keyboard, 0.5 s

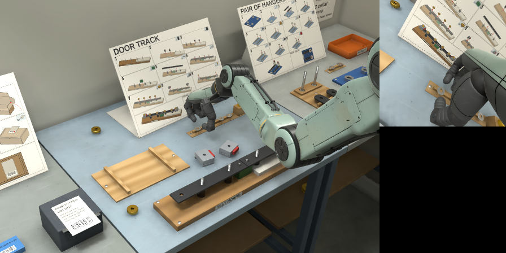R 65 921 1325, 0 100 -1, -62 1 79, 20, tips 22 28 129, 23 82 130, 8 52 90, -13 48 80. Base. Camera 1812, 2 57 82, 100 -4 0

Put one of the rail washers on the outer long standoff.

> a2 f11 w17 q1 thumb 1 0 -1 index 0 1 1 middle 0 1 0 ring 0 0 1
